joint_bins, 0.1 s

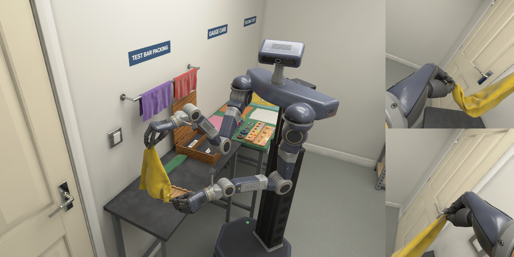R joints -32 53 13 87 -21 -66 3, 664 -8 1218, 58 7 -81, 80 11 59, 0, tips 12 46 124, 22 49 125, 3 52 126, -13 47 122, -27 49 109. L joints -46 6 41 92 -15 -15 86, 610 121 1002, 75 -61 -27, -65 -75 -11, 0, tips 17 -49 123, 22 -60 128, 4 -44 124, -13 -47 122, -28 -49 110. Torso joints 657. Base. Camera 901 944 1831, -36 -80 -48, -91 41 1

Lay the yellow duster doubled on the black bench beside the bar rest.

128 128 128 128 128 128 128 0 128 128 128 128 128 128 128 128 128 128 128 128 128 128 128 119 128 134 128 112 124 149 0 128 128 128 128 128 128 128 128 128 128 128 128 128 128 128 128 128 128 128
